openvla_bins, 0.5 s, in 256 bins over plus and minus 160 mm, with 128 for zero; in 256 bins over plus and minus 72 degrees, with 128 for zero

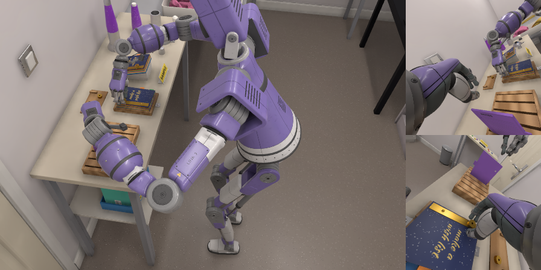R -347 -160 1564, -2 64 77, -23 75 -62, 25, tips 15 27 124, 24 66 125, 6 67 125, -10 40 66. L -380 -61 1290, -20 25 95, 35 92 -17, 13, tips 15 -33 124, 24 -61 125, 7 -61 125, -10 -40 66. Base. Camera 2012, 2 -64 -77

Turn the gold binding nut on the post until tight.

128 128 127 129 84 76 30 128 132 128 128 122 128 128 121 129 128 128 128 128 128 128 128 128 128 35 128 128 128 128 128 128 128 128 128 128 128 128 128 128 128
